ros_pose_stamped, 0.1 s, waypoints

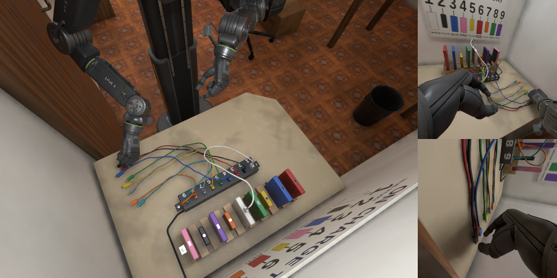R 293 -436 28, -8 -79 -60, 99 -11 0, 7, tips 12 25 104, 13 54 105, 5 37 62, -8 33 56, -18 33 50. L 313 -116 204, -19 -72 -66, -98 17 10, 11, tips 13 -23 105, 13 -56 105, 6 -36 62, -9 -34 56, -18 -33 50. Base. Camera 671 -340 759, -35 25 -90, 57 82 1
right_pose: {position: {x: 0.2926, y: -0.4361, z: 0.0280}, orientation: {x: 0.666, y: 0.599, z: -0.330, w: 0.298}}
right_gripper: {position: 0.0073}
right_thumb: {thumb_x: 0.0124, thumb_y: 0.0254, thumb_z: 0.1039}
right_index: {index_x: 0.0130, index_y: 0.0535, index_z: 0.1053}
right_middle: {middle_x: 0.0048, middle_y: 0.0370, middle_z: 0.0622}
right_ring: {ring_x: -0.0085, ring_y: 0.0335, ring_z: 0.0555}
right_little: {little_x: -0.0179, little_y: 0.0330, little_z: 0.0502}
left_pose: {position: {x: 0.3127, y: -0.1159, z: 0.2041}, orientation: {x: 0.604, y: -0.683, z: 0.227, w: 0.342}}
left_gripper: {position: 0.0106}
left_thumb: {thumb_x: 0.0127, thumb_y: -0.0231, thumb_z: 0.1048}
left_index: {index_x: 0.0127, index_y: -0.0561, index_z: 0.1051}
left_middle: {middle_x: 0.0055, middle_y: -0.0365, middle_z: 0.0621}
left_ring: {ring_x: -0.0085, ring_y: -0.0337, ring_z: 0.0556}
left_little: {little_x: -0.0182, little_y: -0.0327, little_z: 0.0499}
base: {forward: 0.0000, left: 0.0000, turn_left: 0.000}

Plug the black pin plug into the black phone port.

right_pose: {position: {x: 0.2931, y: -0.4488, z: 0.0253}, orientation: {x: 0.668, y: 0.597, z: -0.333, w: 0.296}}
right_thumb: {thumb_x: 0.0120, thumb_y: 0.0245, thumb_z: 0.1041}
right_index: {index_x: 0.0127, index_y: 0.0539, index_z: 0.1053}
right_middle: {middle_x: 0.0047, middle_y: 0.0369, middle_z: 0.0616}
right_ring: {ring_x: -0.0085, ring_y: 0.0333, ring_z: 0.0556}
right_little: {little_x: -0.0177, little_y: 0.0330, little_z: 0.0503}
left_pose: {position: {x: 0.3130, y: -0.1160, z: 0.2038}, orientation: {x: 0.604, y: -0.683, z: 0.227, w: 0.342}}
left_gripper: {position: 0.0099}
left_thumb: {thumb_x: 0.0135, thumb_y: -0.0230, thumb_z: 0.1048}
left_index: {index_x: 0.0130, index_y: -0.0556, index_z: 0.1060}
left_middle: {middle_x: 0.0055, middle_y: -0.0366, middle_z: 0.0623}
left_ring: {ring_x: -0.0086, ring_y: -0.0336, ring_z: 0.0555}
left_little: {little_x: -0.0180, little_y: -0.0327, little_z: 0.0500}
